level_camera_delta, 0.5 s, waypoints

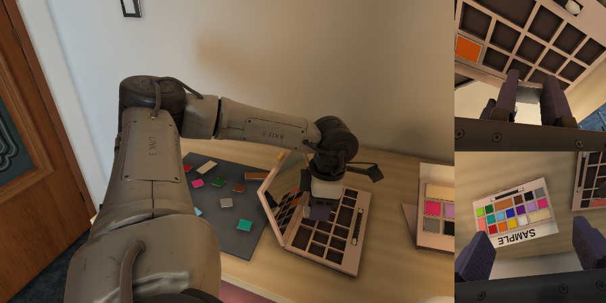R 420 201 364, 0 100 0, -91 0 41, 94. L 188 443 449, 0 100 -1, -18 -1 -98, 29. Base. Camera 1290, -1 54 84, 100 3 0

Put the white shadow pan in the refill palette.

R500501500 L504525509500536500471 B500500500
